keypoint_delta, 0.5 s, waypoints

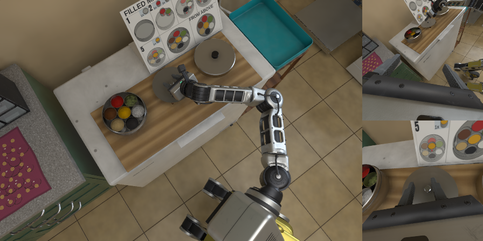R -51 958 452, -56 64 53, 68 0 73, 42. L -181 751 -185, 4 52 85, 85 43 -31, 110. Base. Camera 1888, 0 96 28, 100 0 0

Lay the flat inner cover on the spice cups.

R510532507499500499498500499 L500500500 B500500500
